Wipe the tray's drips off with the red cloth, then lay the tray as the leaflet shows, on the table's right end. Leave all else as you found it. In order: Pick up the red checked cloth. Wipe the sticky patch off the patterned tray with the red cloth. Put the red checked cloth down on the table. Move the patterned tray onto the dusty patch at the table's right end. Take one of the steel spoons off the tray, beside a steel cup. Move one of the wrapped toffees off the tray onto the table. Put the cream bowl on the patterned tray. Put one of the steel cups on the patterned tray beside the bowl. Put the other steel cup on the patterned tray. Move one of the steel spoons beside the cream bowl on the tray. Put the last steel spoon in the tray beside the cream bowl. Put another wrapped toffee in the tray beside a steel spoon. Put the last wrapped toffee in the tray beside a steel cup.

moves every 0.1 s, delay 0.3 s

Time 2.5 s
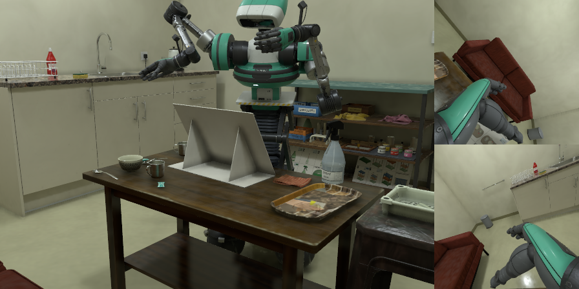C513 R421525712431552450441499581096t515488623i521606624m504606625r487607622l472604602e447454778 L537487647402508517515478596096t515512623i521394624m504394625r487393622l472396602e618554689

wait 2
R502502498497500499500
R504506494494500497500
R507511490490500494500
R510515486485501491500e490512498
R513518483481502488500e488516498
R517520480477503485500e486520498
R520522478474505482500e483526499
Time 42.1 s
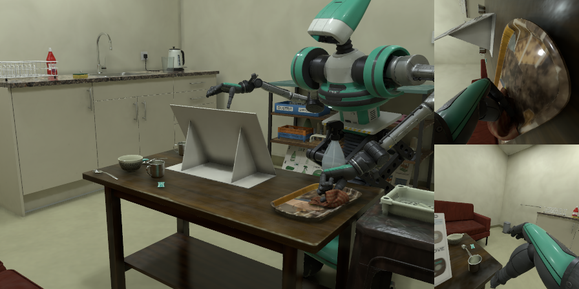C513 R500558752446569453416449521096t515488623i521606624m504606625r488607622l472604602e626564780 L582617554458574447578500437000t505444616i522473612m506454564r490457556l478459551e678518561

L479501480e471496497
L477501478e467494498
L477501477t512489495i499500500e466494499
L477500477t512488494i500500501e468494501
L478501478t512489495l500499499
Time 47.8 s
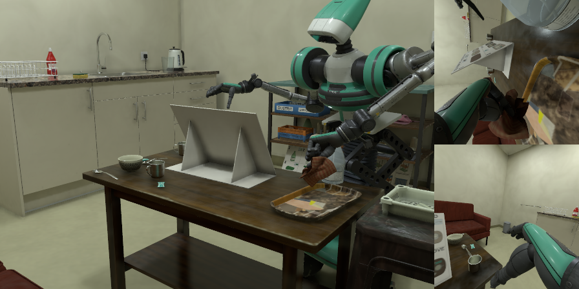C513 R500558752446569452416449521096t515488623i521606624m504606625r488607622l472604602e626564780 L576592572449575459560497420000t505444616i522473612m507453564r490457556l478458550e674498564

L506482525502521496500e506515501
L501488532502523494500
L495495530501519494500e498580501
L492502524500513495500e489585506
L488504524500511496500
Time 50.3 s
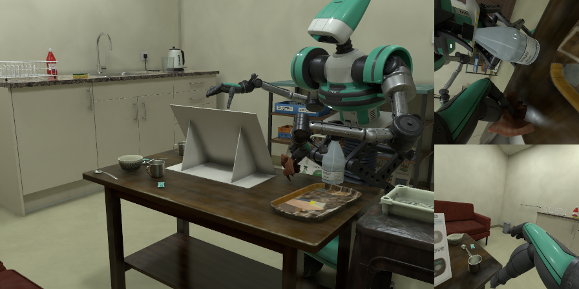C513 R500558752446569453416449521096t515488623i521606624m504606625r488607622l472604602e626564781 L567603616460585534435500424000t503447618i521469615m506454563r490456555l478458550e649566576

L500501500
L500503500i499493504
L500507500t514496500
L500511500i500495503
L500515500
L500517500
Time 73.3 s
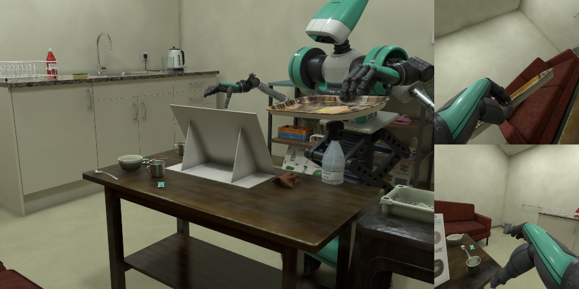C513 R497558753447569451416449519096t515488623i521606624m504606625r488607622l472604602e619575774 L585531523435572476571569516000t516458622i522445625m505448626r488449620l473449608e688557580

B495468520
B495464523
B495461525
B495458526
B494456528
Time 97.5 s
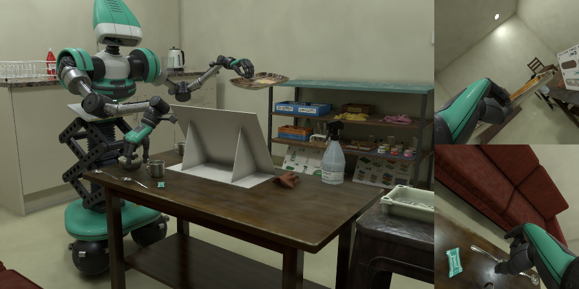C513 R427596609490599509433500426049t515503626i521593627m506541592r490540566l478539560e376554670 L535530769543572446462569562000t516459623i520445625m504448626r488449620l472450608e447557849

Li498519490
hold
hold
Lt498478490i500522489
Li501523488
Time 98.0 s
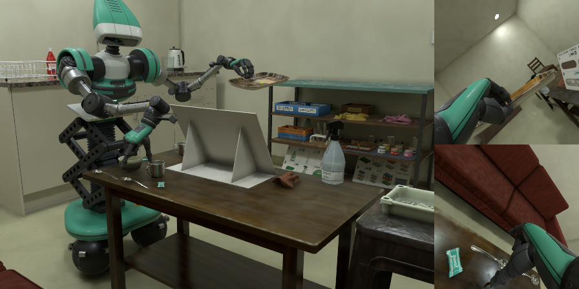C513 R427596609490599509433500426072t515488623i515606623m506544575r490540566l478539560e376554670 L535530769543572446462569562000t516459623i522445625m504448626r487448620l473450609e447557849

hold
Li499521490l500501500
hold
hold
hold
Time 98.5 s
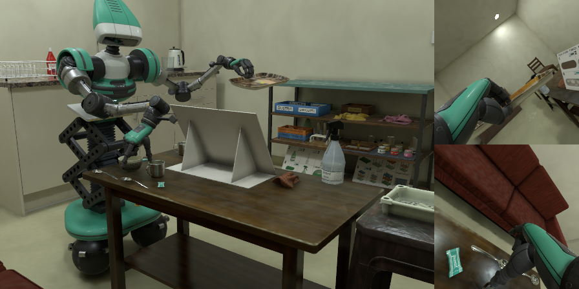C513 R427596609490599509433500426072t515488623i515606623m506544575r490540566l478539560e376554670 L535530769543572446462569562000t516459623i520445625m504448626r488448620l473450609e447557849

Lt498477489i498519490l499500499
hold
hold
hold
Li498520490l501502500
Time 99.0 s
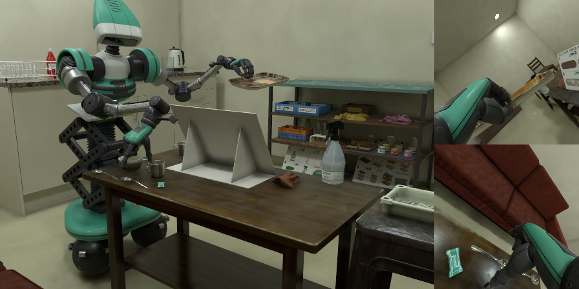C513 R427596609490599509433500426072t515488623i515606623m506544575r490540566l478539560e376554670 L535530769543572446462569562000t516459623i521445625m504448626r487448620l473450609e447557849

hold
hold
R499496502500497500500t500501501i500494502 Li496517492l500501499
R497493505500494500500t500507501i500486502e487511496
R494488509499490499500t500512501i500483497e480518496 Li498520490r501504498
R493484514500486500500t500514501i500487495e481526507 Lt500478490i503525487r501503499l500499501
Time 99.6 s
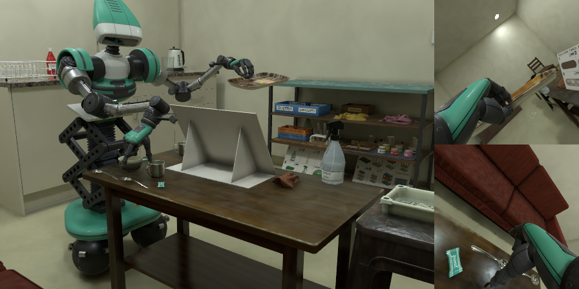C513 R427596609490599509433500426072t515488623i515606623m506544575r490540566l478539560e376554670 L535530769543572446462569562000t517459623i524446625m504448626r487448620l473450609e447557849

R491479520500480500500i500490488e486534521
R488480525500477500500i501489486e485538527 Lt500478490i500522489
R487483531499474500500t500501497i501490488e480535526 Li499520490r500504498l501500500
R488487536499473501500t500505494i501497494e475530521 Lt500477489i498518490
R490493541500472501500t500511486i500498498
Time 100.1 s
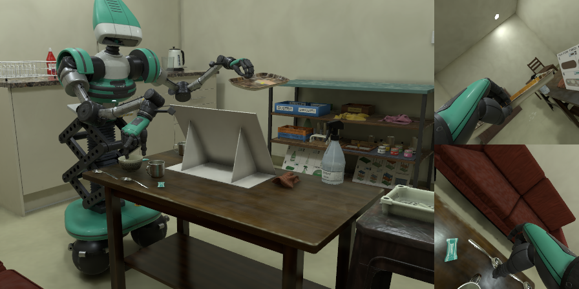C513 R424590614489599506449500414046t515503626i515585619m506544575r490540566l478539560e369565672 L535530769543572446462569562000t515459623i521445625m504448626r488448620l473450609e447557849

R492498544501472501500t500511484
R493502547501471501500t500508489i500499500 Li496515493l500502499
R494503548501471501500t500502503i501494499m500500498r500500499l501500499 Li495513494r501505497
R494505548501473501500t500497502i500500501m500500499r500500501l501500500
R495507548501475501500t500499499i500501500 Li497518492
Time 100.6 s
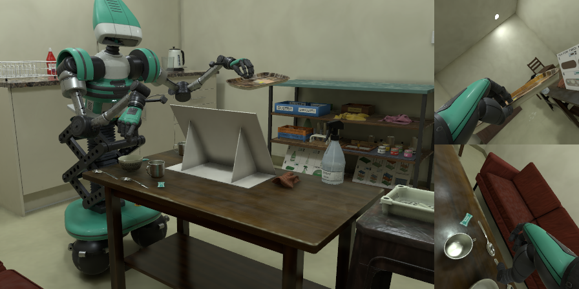C513 R418584632489599500494499400031t516514612i516576607m506544575r490540566l478539560e355580683 L535530769543572446463569562000t516460623i525447624m504448626r487447621l474449609e447557849

R496512549501477501500t500506495i500497499m500500499r500500499l500500499 Lt499478490i499521489
R498517550501480501500t500500497i500501500m500500501r501500500l500499500 Lt499479490i500523488r501503499
R500523551500485502500t501502497r501500500l500500501 Ll499499501
R502527552500489502500r500500501l500500501
R503529551500492501500t500501499e484505516
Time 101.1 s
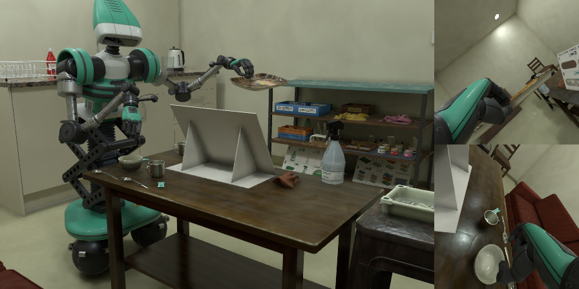C513 R415587655489599494539499408027t516517609i516574607m506544573r490540566l479539559e340587691 L535530769543572446462569562000t516458622i519444625m504448626r488448619l473451608e447557849

R503530548500494501500
R503527540500495501500
R502522533500496501500 Li500521489r500504498l500499500
R502515523
R501510515500499501500
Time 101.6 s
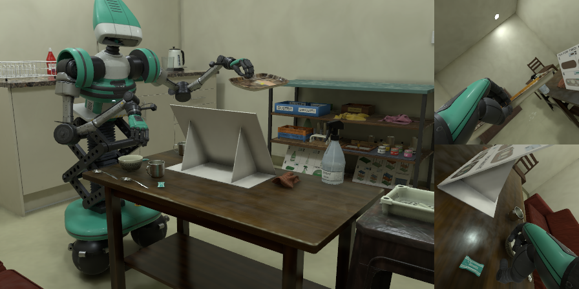C513 R416601681488599490556499417026t516518607i516575608m506544574r490540566l479539560e330590699 L535531769543572446462569562000t516459622i520445625m504448626r488448620l473450609e447557849

R500504508
hold
hold
hold
R500503499
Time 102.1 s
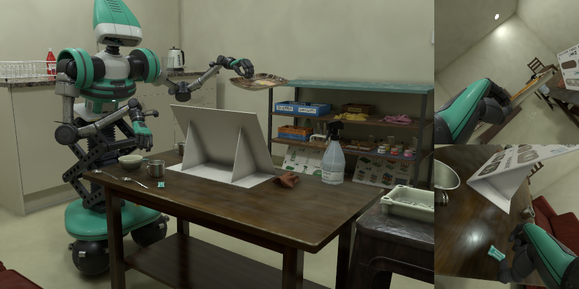C513 R417608692486598489559499419026t516518607i516575608m506544574r490540566l479539560e329591704 L535530769543572446462569562000t516459622i520445625m504448626r488448620l473449609e447557849

R499507498500499500500
R497512498
R496515497501499500500
R496518497
R497519497
R498516499
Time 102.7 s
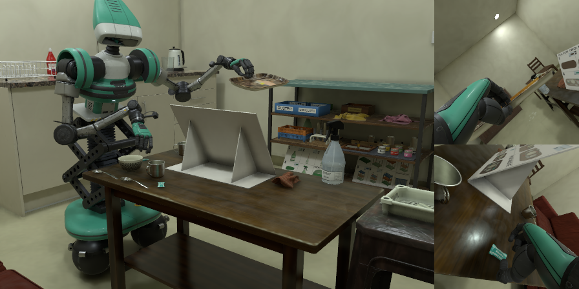C513 R416611691486598489560499420026t516518607i516575608m506544574r490540566l479539560e327591704 L535530769543572446462569562000t516459622i520445625m504448626r488448620l473449609e447557849

R498513499500499500500
R499507500
R499504500
R499503500
Ri500501501
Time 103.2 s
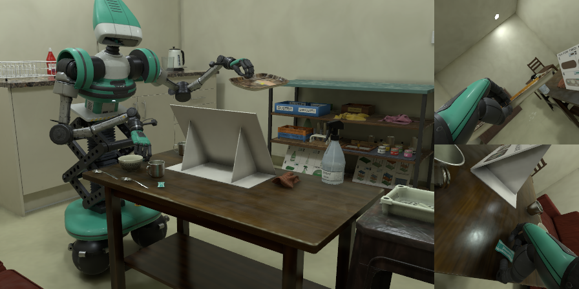C513 R415619690486599490560500420026t516518607i516575608m506544574r490540566l479539560e323591704 L535530769543572446462569562000t516459622i520445625m504448626r488448620l473449609e447557849

Rt501503500i500498501
Rt501505500i500496501
hold
Ri500496501
Ri500496501
Ri500496501
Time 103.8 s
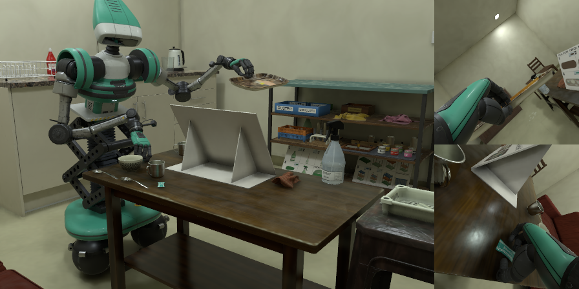C513 R415620690487599490561500421023t516520606i517573607m506544574r490540566l479539560e322591704 L535530769543572446462569562000t516459622i520445625m504448626r488448620l473449609e447557849

Rt500503500i500496501
Ri500496501
Rt500504500i500496501
Rt501503500i501496501
Rt501503500i501496501
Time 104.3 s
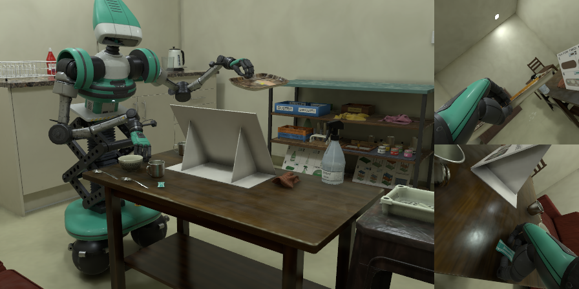C513 R415620690487599490561500421017t517524606i517568607m506544574r490540566l479539560e322591704 L535530769543572446462569562000t516459622i520445625m504448626r488448620l473449609e447557849

Rt501503500i501496501
Rt500501500i499501501
Rt500501499i500499500m500500499r500500499l500500499 Lt500478490i500521490m500506496l500501500
Rt500503499i500497499m500500497r500500497l501500497
Rt500503499
Rt500504499i500495499m500500497r500500497
Rm500500497r500500497l501500497
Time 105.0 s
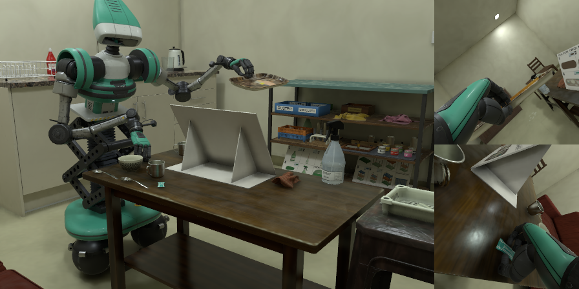C513 R415620690487599490561500421010t517528606i518563607m506543574r490540566l479539560e322591704 L535530769543572446462569562000t516459622i520444625m504448626r488448620l473449609e447557849

Rm500500497
Rm500500497r500500497
Rm500500497r500500497l500500498
Li499520490m501505497r501504498
R499501501m500500497r500501497l500501498
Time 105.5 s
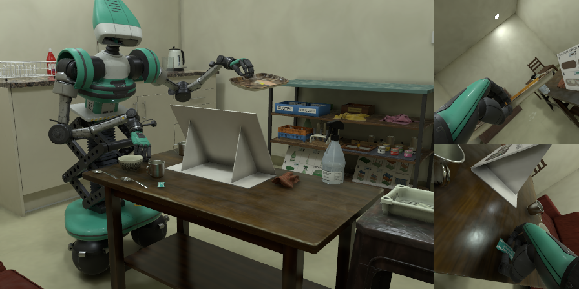C513 R415620690487599490561500421008t517530606i518563607m506544569r490540561l479539555e322591704 L535530769543572446462569562000t516459622i520444625m503448625r488448620l473450609e447557849

R499499501 Lt499478490l502500500
R499494499 Li497518492
R499487497t501501499m500501499r499502500l500501499e504499495
R499479491e505499491
R498473484t500500499i500497499m500501500l500501500 Li498519490l499501499
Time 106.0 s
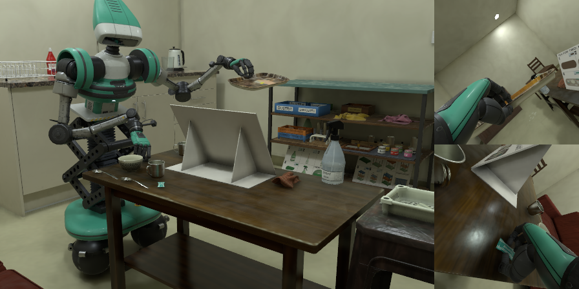C513 R415619690487599490561500421008t517531606i518563607m506544565r490541557l479540552e322591704 L535530769543572446462569562000t517459623i523445625m503448625r488448620l473449609e447557849

R496467475t499500500i500498500m500500502r500500501l500500501
R495463468m500499503r500500502l500500502
R494460461r500499502 Li496517492l502500500
R493459456m500500502l501499502 Li496515493r500505497
R493459454 Li498518491
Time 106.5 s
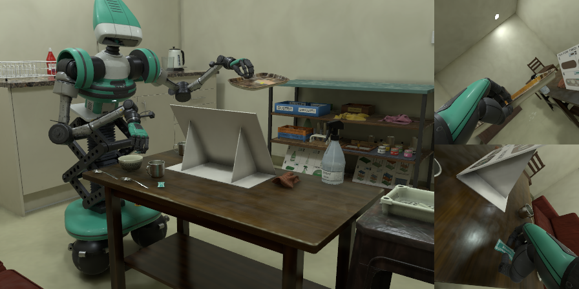C513 R414607682487599490561500421008t517530606i518562607m506544565r490542558l478541552e324590700 L535530769543572446462569562000t517459623i524445625m503447625r488448620l473450609e447557849

R495462454 Li501523489l498500500
R501468455t500501499i500498499 Lr501502499
R508475455m500500499l500501499 Li503525488
R517485456500498499500t501502499i501497498m500500498r500501499e519488478 Li500522489
R526494458500497498500t500501499r500501498e520487480 Li499520490
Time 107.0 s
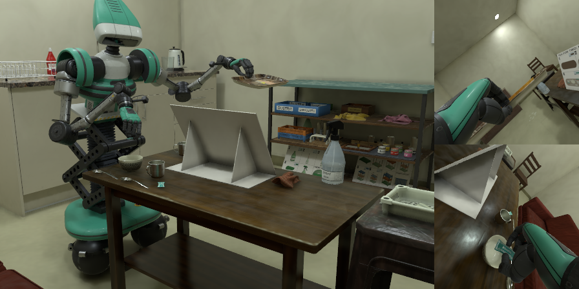C513 R411587660487599490561501421008t517530606i518562608m506544568r490541560l479540554e330587689 L535530769543572446462569562000t515458623i518444625m503448625r487450619l474450609e447557849

R534502459501496498500t500502499l500500499 Ll502501500
R541508459501496498500 Li498518491
R544512460501496497500
R545513460501496497500t500503499i500496499
R544514462501495497500t500504498i500495499m500500499 Li500521489r500504498l499500500
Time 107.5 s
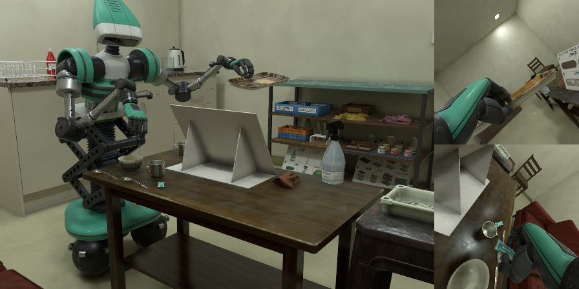C513 R423582638488599492565502424008t517530607i518562607m506544566r490542558l478541553e342581679 L535530769543572446463569562000t516459623i522445625m503447625r488447620l474449609e447557849

R543515465500494497500m500501498r500501499l500501499
R540519474499491497500
R537524484498488498500 Li499519491l501500499
R532530498497484500500
R527533508496481501500i501495498m500500499r500500498l501500499 Lt500477489i499520490l499500500
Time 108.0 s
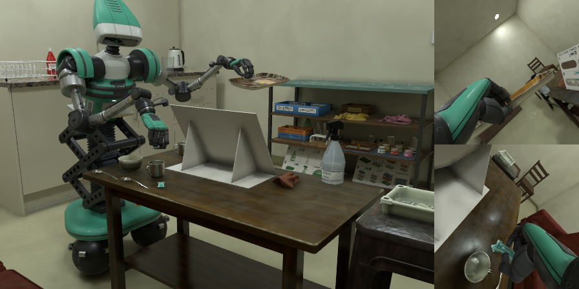C513 R446589619492599494572502430007t517531607i518561607m506545564r490543558l478541552e358572673 L535530769543572446462569562000t516459623i521445625m503447625r488448620l474450609e447557849

R521533516496481501500 Lt502478490i503523488m501505498l498499500
R515530519496483501500
R509524518497486501500 Lt501477489i499519490
R505516512498491501500t500503498i500496498
R503507506499495500500t500502498i500497499m500500501r500500501l500500501
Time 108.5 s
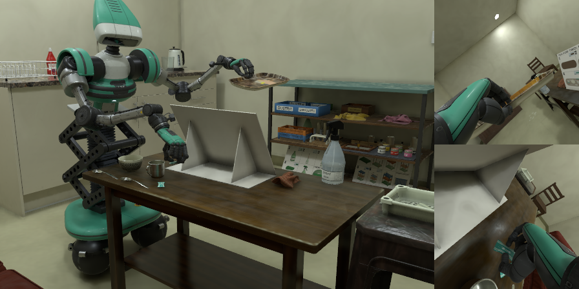C513 R460604621493599487589500454008t517531607i518561608m506545563r490543556l478542551e366568673 L535531769543572446462569562000t515459623i521445625m503447625r487447620l473449608e447557849

R501502503m500499503r500499503l500499502 Li501521490m501506497
Rt500501500i500499501m500499504l500499503
R499500500t500501501m500499510r500498509l501498508
Rt500504501i500496501
Rt500504501i500496501
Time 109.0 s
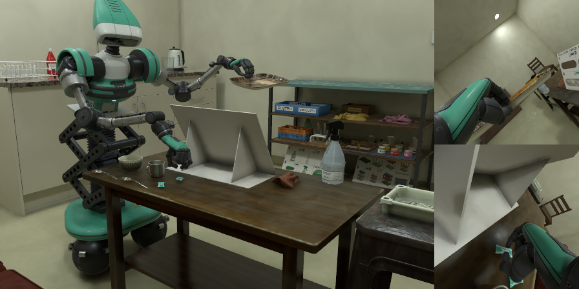C513 R462609625494599484594500465004t517533605i518558607m506544565r490542558l478541552e366569675 L535530769543572446462569562000t515458622i519444625m504447626r488448620l473449608e447557849

R500501500t500504500i500495500 Lt501478490m500507496
R500503500t500503500i500496500m500500501
Rt500503500
Rt500503500i500498500
Rt500504500
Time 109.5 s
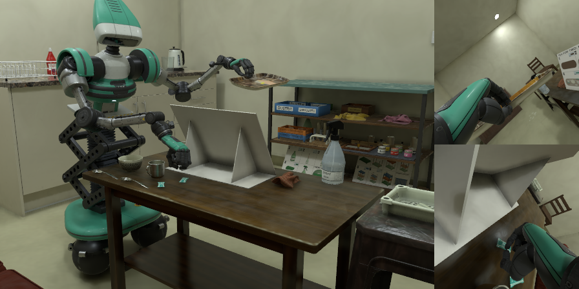C513 R462610625494599484593500465000t517537607i519553608m506543574r490540566l479539560e366569675 L535530769543572446462569562000t515458623i519444625m504447625r487448620l473449608e447557849

R500497500t500495499i499507499
R499494500t500489500i498513499
R498487501t500486501i498515499
R495480503t500489501 Lt502478489m500506497
R492472506
R488466508t500498499
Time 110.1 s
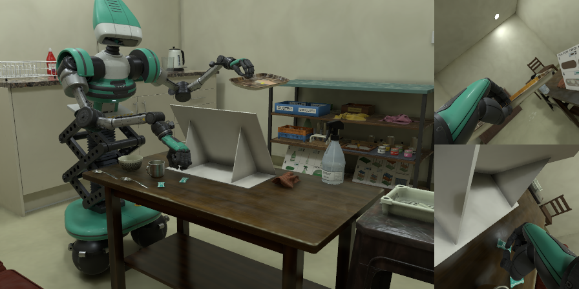C513 R463609625494599484594500465000t517536606i518558608m506543574r490540566l479539560e366569675 L535530769543572446462569562000t515459623i519444625m504447625r487448620l473449608e447557849

R485462510
R482459512 Lm501505498
R482462512
R483467511
R487475509
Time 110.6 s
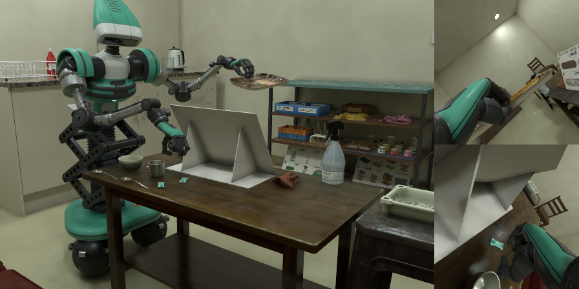C513 R458595628494598484593499464016t517525607i517568608m506543574r490540566l479539560e362570673 L535530769543572446462569562000t515458622i519444625m503447625r488448620l473449608e447557849

R491482506
R495489503
hold
hold
hold
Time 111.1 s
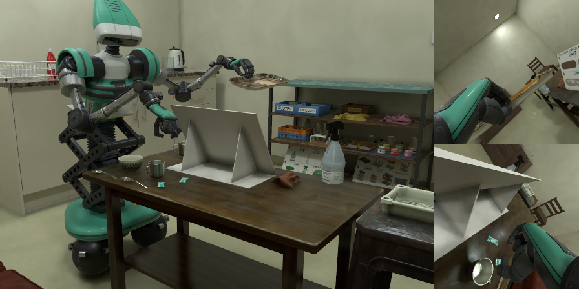C513 R450580633494598484593499464016t517525606i517568608m506543574r490540566l479539560e358570671 L535530769543572446462569562000t515458622i519445625m503447626r487448620l473449608e447557849

hold
Rt500496505i499508504m500501505r500500501
Rt500479514i499527508m498512524r499501515l500499504
Rt500459512i501545505m497546540r496523541l499506528
Rt498449499i503545498m498577530r494564545l494538545
Rt496460488i505535491m500575508r496588521l491579525
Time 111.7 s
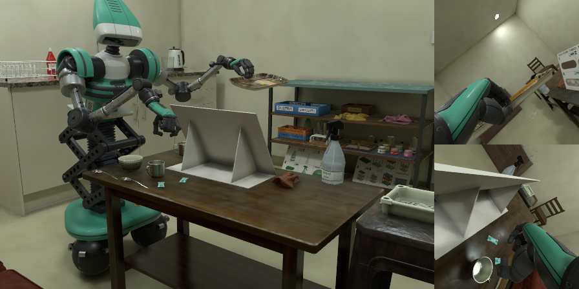C513 R450579633494599484593500464021t517523609i516573610m506544577r490540567l479539560e358570671 L535530769543572446462569562000t515458622i519444625m503447626r487448620l473449608e447557849

Rt498477487m501546493r499568498l491578497
Rr503533489l495549478
Rt501497497r503509495
R499499501t500503502i500498502m500497502r502499502l502496504
R496500503499498500500t500510507i500492507m500491507r500491508l502491509
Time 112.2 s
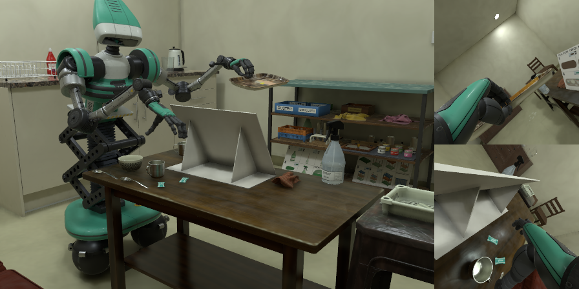C513 R450579633494599484593500464096t515465609i520628608m504628609r485626607l470616593e358570671 L535530769543572446462569562000t515458622i519444625m503447626r487448620l473449608e447557849

R492502506497495500500t500512509i500489510m500488510r500488510l502491509
R485505509495491499500t500510508i500488509m500489509r500489508l501497503
R480506513492487498500t500507504i500494504m500495503r500494504l500498502
R473509518490483498500t500502502i500497501m500499500 Lt502478490i500520490m501506497
R467511523488480498500t500503501i500493503m500497501
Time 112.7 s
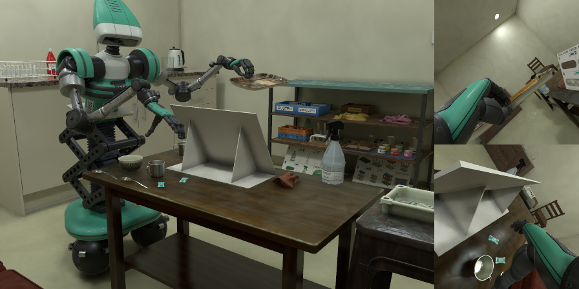C513 R448580634495598481595499469096t515474615i521621615m504620617r488620614l472615594e356571671 L535531769543572446462569562000t515458622i519444625m503447626r487448620l473449608e447557849

R463512525487478497500t500496497i500499501m500498501
R461513526486476497500t500499499m500499502 Li498518492
R461514526485476497500t500506502i500499500m500499500
R460514526485476498500t500518507i500492503m500496501
R460514526486476498500t501500500i500501500m500500501e432479509
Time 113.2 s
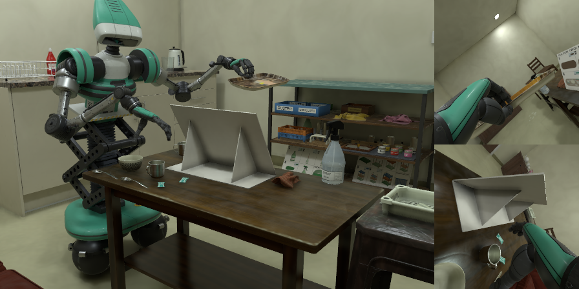C513 R433585643509592462600491502096t515478617i521613619m504615619r488616616l471613596e333578673 L535530769543572446463569562000t517459623i522445625m504447626r487448620l473449608e447557849

R460514525486476497500t500501500i500500501m500499501e434470510
R462513524486477497500t500491496i501505498m500502500e439461509
R464512522487478497500e447455506
R469510519489481498500
R475510515491485499500
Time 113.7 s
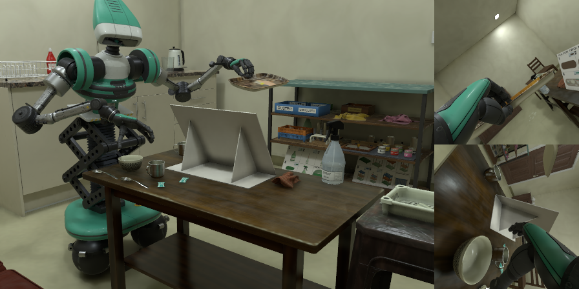C513 R414591656534578447589492545096t515484620i521613620m504614621r488616616l471613596e298570678 L535531769543572446462569562000t517459622i522444625m504447626r487448620l473449608e447557849

R483506509493489499500t500499500
R488504506496493499500
R494502502498497500500
R498501500499499500500
hold
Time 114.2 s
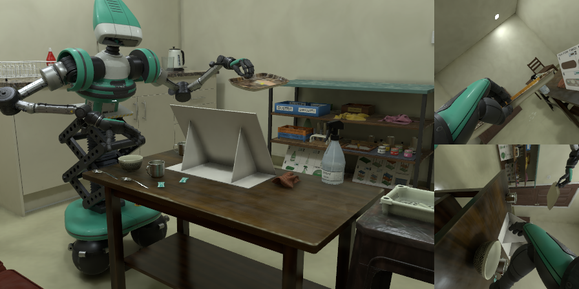C513 R401595663551567446573499568096t515479618i521615619m504615620r488616616l471613596e279550680 L535530769543572446462569562000t517459622i522444625m504447626r487448620l473449608e447557849

hold
R501502498
R503506495
R507511491
R510515488
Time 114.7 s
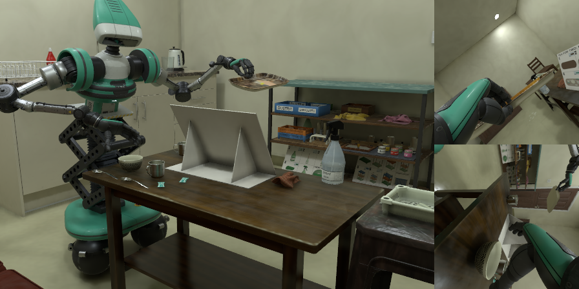C513 R401596664552567447572500570096t515479618i521615619m504615620r488616616l471613596e277547679 L535530769543572446462569562000t517459622i522444625m504447626r487448620l473449608e447557849

R512518485500501500500
R513519485
R512517486
R509514489
R505509493
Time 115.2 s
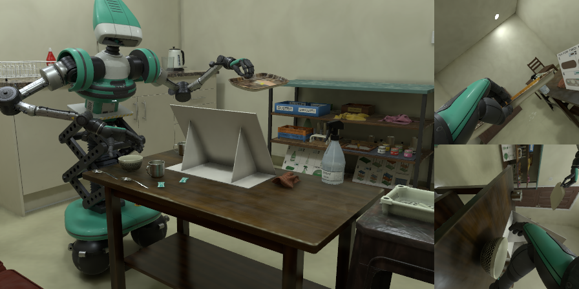C513 R405603658551567446572500569096t515479618i521615619m504615620r488616616l471613596e282549674 L535530769543572446462569562000t517459622i522444625m504447626r487448620l473449608e447557849

R503504496500500500500
hold
hold
R500500501
Rt500504503i500495503m500495503r500495503l501495503
